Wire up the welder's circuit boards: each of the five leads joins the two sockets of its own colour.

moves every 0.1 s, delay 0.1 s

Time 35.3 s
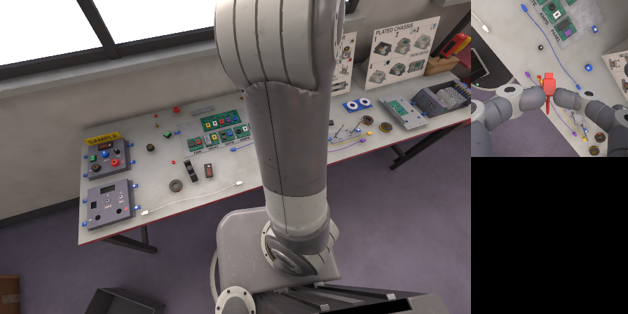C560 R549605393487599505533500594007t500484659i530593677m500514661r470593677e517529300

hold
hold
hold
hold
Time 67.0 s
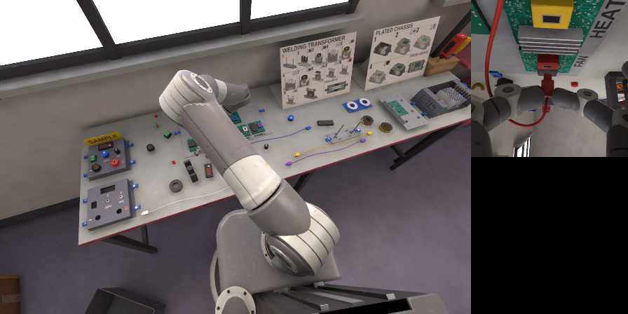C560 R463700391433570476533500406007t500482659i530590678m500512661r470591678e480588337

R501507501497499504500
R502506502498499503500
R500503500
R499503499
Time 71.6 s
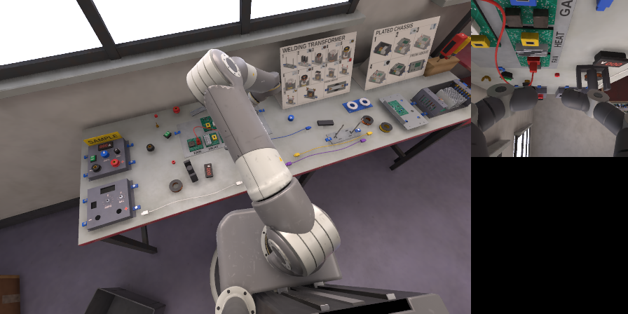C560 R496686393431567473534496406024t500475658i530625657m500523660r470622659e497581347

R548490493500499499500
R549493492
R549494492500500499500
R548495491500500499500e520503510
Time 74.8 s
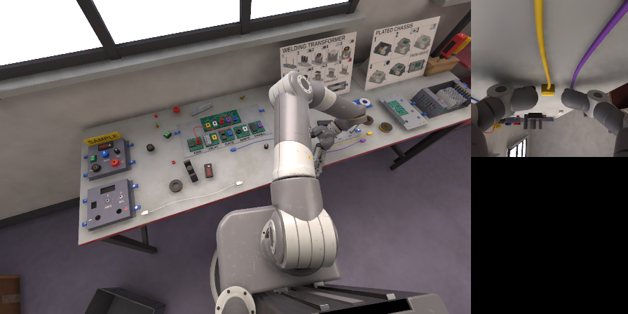C560 R581711375434571475531495405024t500475658i530625657m500523660r470622659e547610366

hold
Rt500504500m500496500r500502498
Rm500495500
Rt500504500m500495500
Rt500503500m500495500r500503497
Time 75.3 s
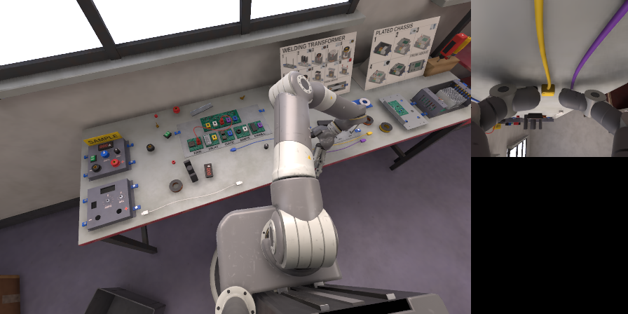C560 R581712375435571475531495405017t500479658i530625657m500519660r470621660e547610366

Rt500503500m500495500
Rt500503500m500495500
Rt500504500m500495500
Rt500499499m500499499
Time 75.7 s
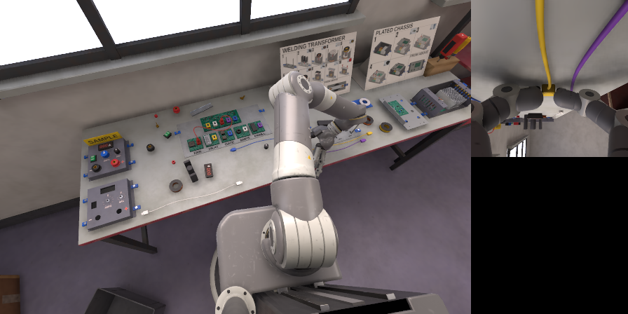C560 R581711375435571475531495405009t500482658i530625657m500514661r470621660e547610366

Rt500504497i500497503m500491495r500502498
Rt500510493i500494505m500482488r500498501
Rt500512493i500493506m500480488r500495504
R500501500t500511494i500492506m500483489r500494505
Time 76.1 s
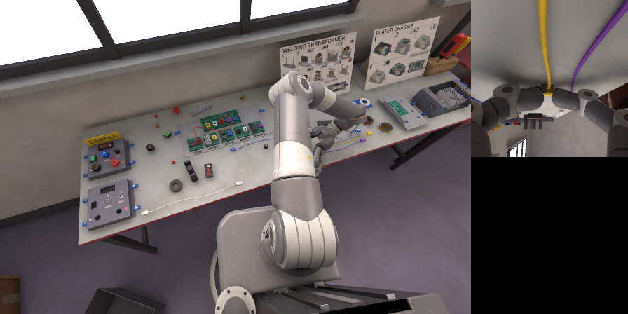C560 R581711375435571475531495405008t500482657i530620661m500513660r470615665e547610366

Rt500509496i500492506m500486493r500494504
Ri500492506m500486492r500496503
Rt500511494i500492505m500483490r500497502
Rt500512493i500492505m500480488r500496502
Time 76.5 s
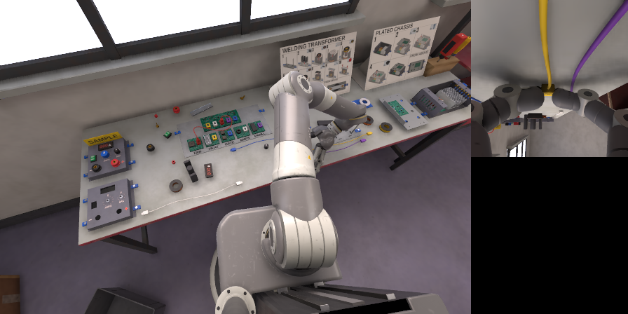C560 R581711375435571475531495405008t500482658i530610668m500513660r470610669e547610366

Rt500514492i500492505m500478486r500498501
Rt500516491i500492505m500475484r500497502
Rt500517490i500492504m500474482r500495503
R499499499t500518489m500473481r500496502
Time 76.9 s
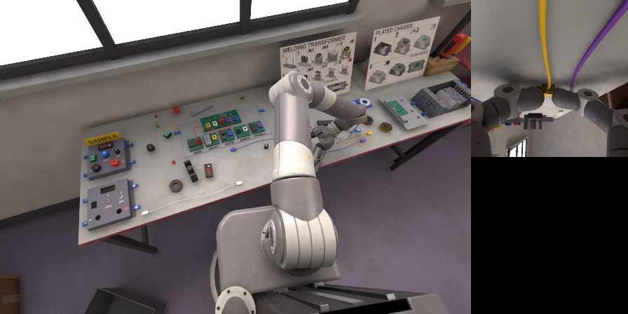C560 R581711375435571475531495405008t500482658i530603672m500513660r470605672e547610366

R498491499i500494503m500472481r500498501
R498481498500500500500i500494503r500498501
R497468496t500517489i500495503m500474482r500497501
R495460496498502499500t500514492i500494503m500479486r500496502e488472496
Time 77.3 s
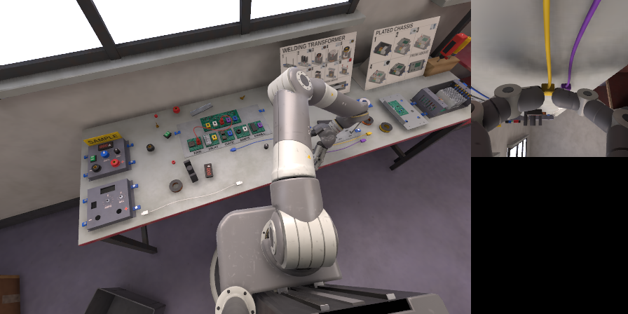C560 R580703374435572475531495405007t500482658i530596676m500513661r470601674e544603365

R494462496494506498500t500510494i500495502m500484490r500495503
R494468496490511497500t500511493i500498501m500482489r500495502
R493469497486514496500t500513492m500479487r500498501
R492468497484516495500t500515491i500501499m500477485
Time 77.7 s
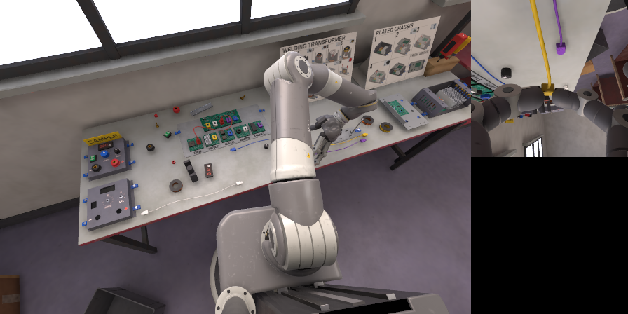C560 R577687372435572475515480403007t500482658i530593678m500513661r470595676e540590362

R489468498483518494500t500517489i500501499m500474482r500499500
R488468498482519494500t500518488m500472480r500500499
R486469498481520494500i500502499e491473488
R485471499481521494500r500499500e490474488
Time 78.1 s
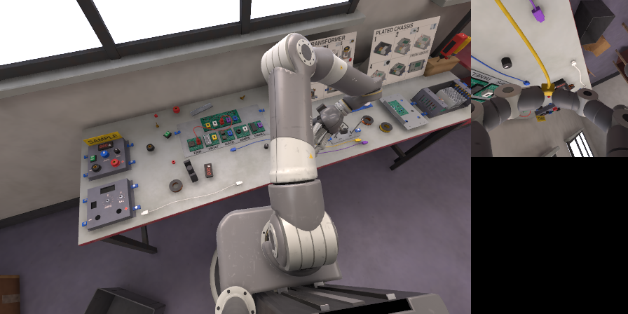C560 R572673371435572475483455412007t500482658i530594677m500513661r470596676e536577357

R484473500481521493500e491474486
R483474500480521493500e491475485
R481476500480521494500e491477485
R480478501481520494500
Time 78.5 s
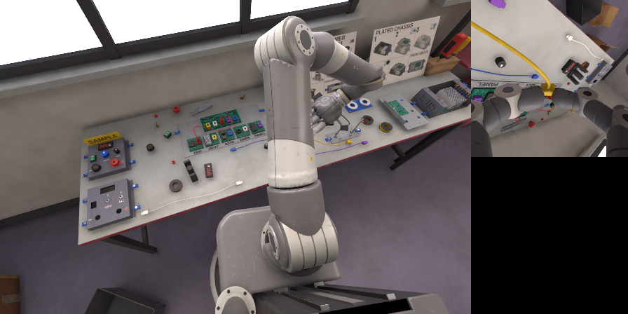C560 R564661371434571476452436440007t500482658i530594676m500513661r470594676e531565350

R479480502481520494500
R478482502480521494500
R477484502480521494500
R475486502480521493500
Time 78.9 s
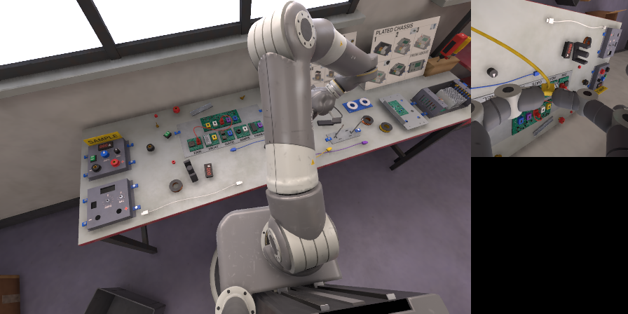C560 R554653372434571476432430480007t500482658i530594676m500513661r470594676e527556343

R474487502481521493500
R473489502481521494500e487488486
R472491501480521494500
R471493501480521494500
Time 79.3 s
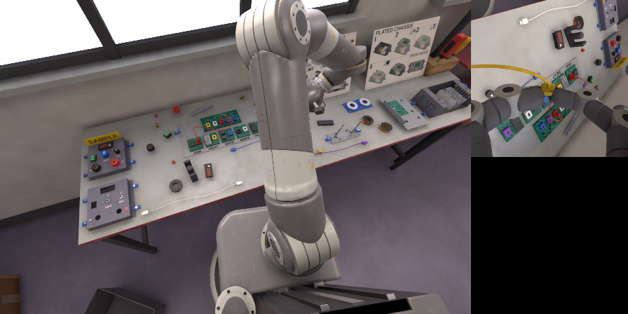C560 R542648373434571476425438524007t500482658i530594676m500513661r470594676e521550336

R470495499481521494500
R470498497481520493500
R468500496480520493500
R467502495480521494500e485494487
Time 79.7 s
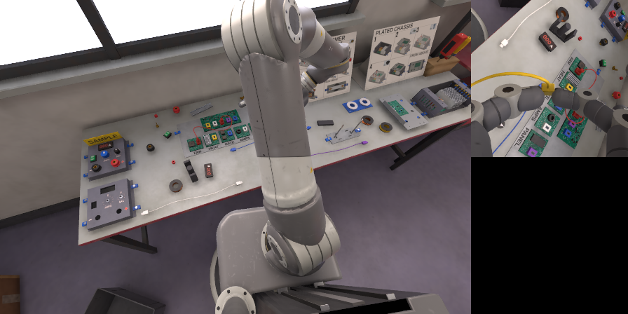C560 R528647372434571476434460563007t500482658i530594676m500513661r470594676e515546329

R467504493481520494500e484495486
R468505491483519494500e486495485
R469506489484518495500e487495485
R470507488486516496500t500519488m500471479
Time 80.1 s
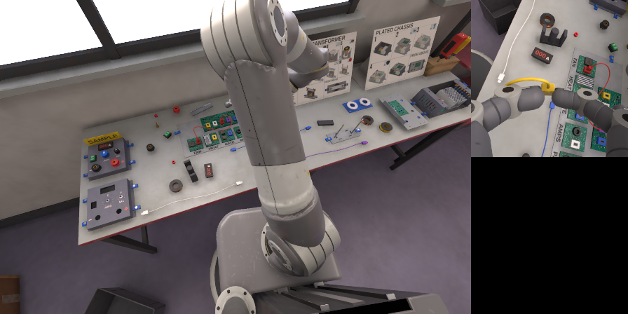C560 R513649368433570476455486588007t500482658i530594676m500513661r470594676e509543322

R470509487488512496500
R468511486491509497500
R460515482496505499500e481499484
R452519479e477501482
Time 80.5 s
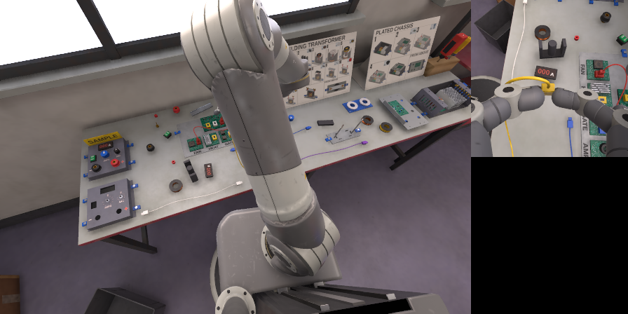C560 R498655361433570476468501595007t500482659i530594676m500513661r470594676e502542315

R449522480e476503483
R449524485e477506487
R451524499500500500500e477513497
R455523516e478520508
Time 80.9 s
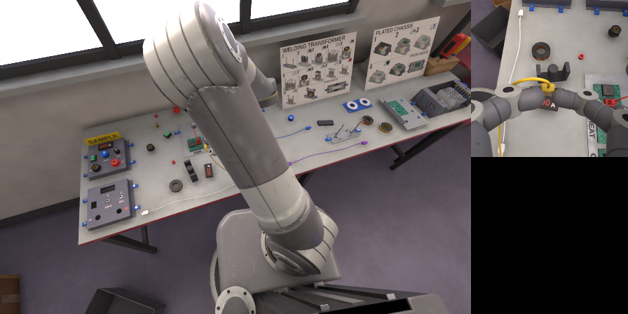C560 R475665356433570476467501595007t500482659i530594676m500513661r470594676e491546311

R466519537e485524520
R479513552e493527530
R492508559e501527535
R500505561e508527537
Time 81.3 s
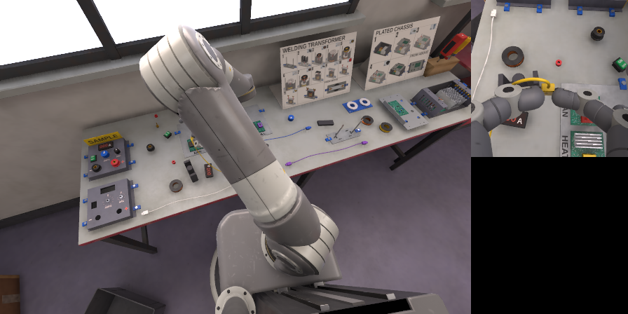C560 R464672375433570476467501594007t500482659i530594676m500513661r470594676e487557322

R506504561e513527537
R511506561e516529538
R514513559e518534539
R515522554
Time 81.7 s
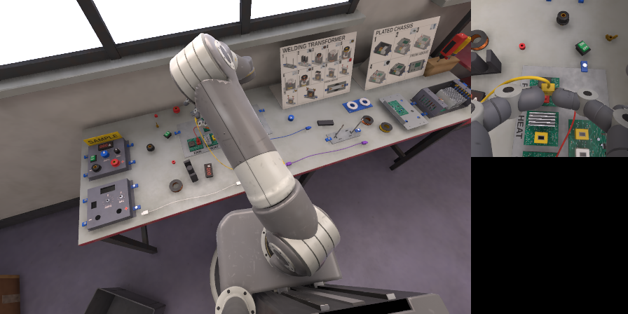C560 R467676401433570475467501594007t500482659i530594676m500513661r470594676e493571339

R514532542
R513537530
R510537519
R507532511
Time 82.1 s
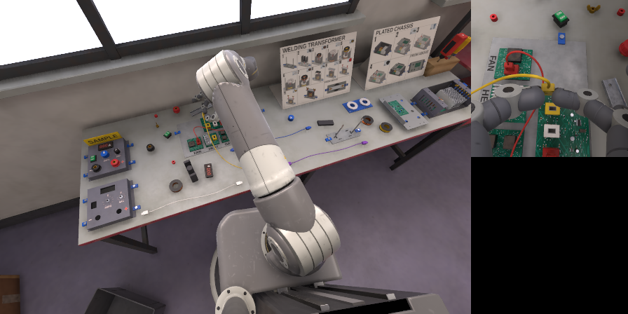C560 R472691415433570475467501594007t500482659i530594676m500513661r470594676e500588352

R505525506
R503517503e499514504
R502509501t500517490i500498501m500474483r500499501e497508501
Rt500513492i500495502m500479487r500495502
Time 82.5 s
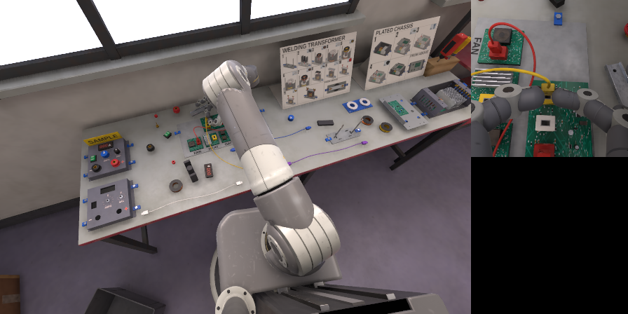C560 R473699417433570476467501594007t500482659i530594676m500513661r470594676e501595354

Rt500510494m500484491
Ri500499500r500499500
R500500500i500502499r500502499
R500503500501501501500
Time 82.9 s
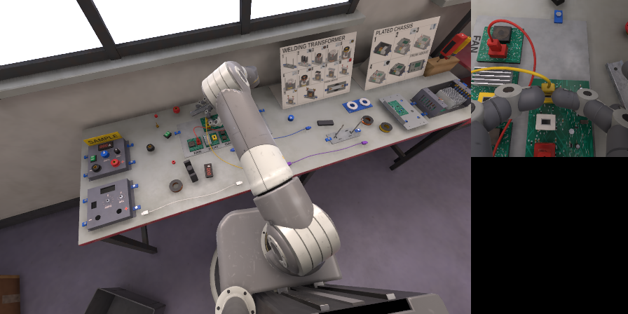C560 R473699417433570476467501595007t500482659i530591677m500513661r470591677e501595354

R501507499502503502500
R501508499502503502500i500502499r500502499
R500505500
R500503500
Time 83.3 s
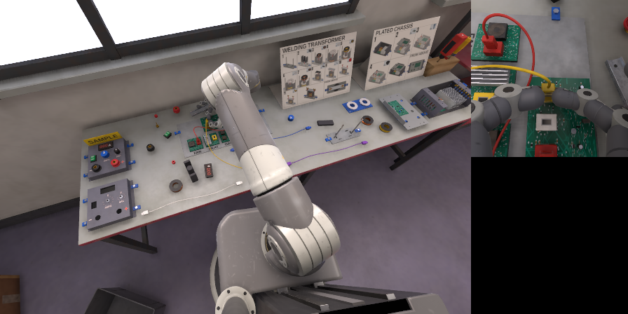C560 R473702417430569480471498596007t500482659i530593676m500513661r470593676e500595354

R500503500
R500503500
Rt500511494i500501500m500483490r500501500
Rt500512493m500480487
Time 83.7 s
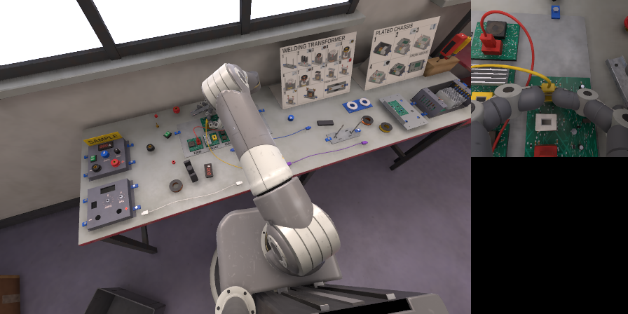C560 R473703417430569480470497595007t500483659i530594676m500513661r470594676e500596354

Rt500514492m500477485
Rt500516490m500474482
R499503500t500523484i500501500m500465472r500501500
R499504500t500525482m500462468
R499505500i500499500
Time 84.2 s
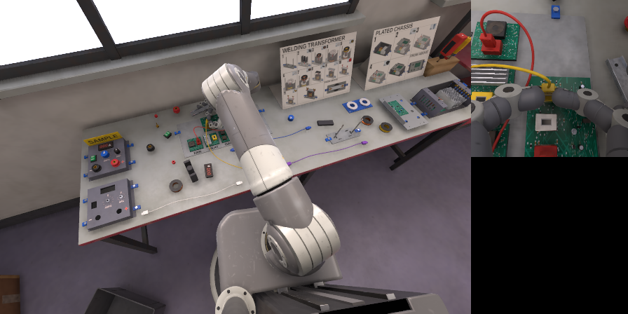C560 R473703417430569480470497595007t500483659i530596676m500513661r470596676e500596354

Ri500499500r500499500
R498506500
hold
R498507500
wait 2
R498507499
R498508499
hold
